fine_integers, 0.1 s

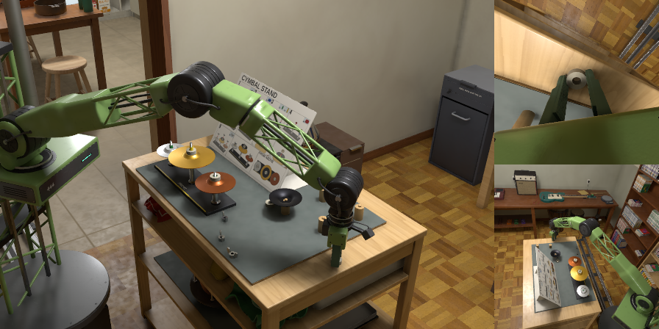R 1115 -63 763, 0 0 -100, 7 -100 0, 31. Base. Camera 1306 -1334 1805, -29 81 -50, 94 34 0
111537,-6322,76310,31387,1098,-28,3077,0,0,0

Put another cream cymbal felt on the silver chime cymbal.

111556,-6323,79637,31390,1096,22,2283,-4,2,3
